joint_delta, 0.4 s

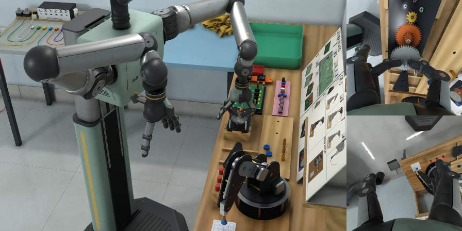R joints 159 51 -131 125 -83 40 61, 400 -295 396, 1 -1 -100, 0 100 -1, 126, tips 0 -75 145, 23 74 147, 0 74 147, -23 74 147. L joints 97 71 -118 126 -71 -7 -13, 368 335 79, -4 -3 -100, 91 40 -5, 13, tips 0 19 130, 23 -79 144, 0 -12 131, -23 -85 142. Torso joints 737. Camera 1134 -1301 1353, -46 68 -57, 84 54 -4

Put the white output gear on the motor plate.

Ri500500500m500500500 L492498497499508489499487t500484489i500501501m500524483r500505502
